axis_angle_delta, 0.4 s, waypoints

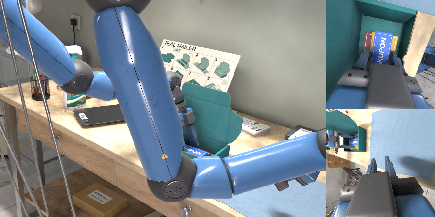R 459 -418 122, 49 52 -70, 16 -84 -52, 26. L 586 -100 38, -2 -41 -91, -100 6 -1, 59. Base. Camera -372 -591 597, 79 49 -37, 55 -84 5

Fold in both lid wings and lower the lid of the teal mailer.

right position: 6.8 5.5 2.6; rotation: -0.61 0.00 0.79 26.8
left position: -0.5 3.1 6.7; rotation: 0.95 -0.25 -0.16 3.1; gripper: 2.6
base: 0.0 0.0 0.0
